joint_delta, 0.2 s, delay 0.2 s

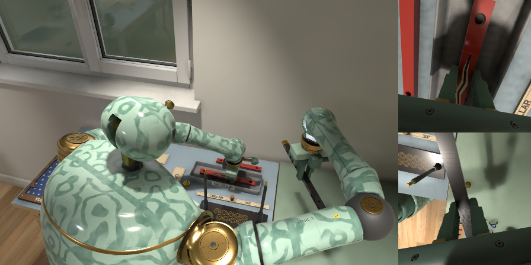R joints 116 48 -99 96 139 -114 38, 510 -265 314, -1 -1 -100, 74 -68 0, 17. L joints 83 -1 -108 49 98 -75 9, 596 35 26, 19 7 -98, -92 -34 -20, 21. Torso joints 302. Base. Camera -201 -424 1032, 60 49 -64, 62 -78 -1

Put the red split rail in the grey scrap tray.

R500500500500500500500483 L494496501490497504495479 B500500500
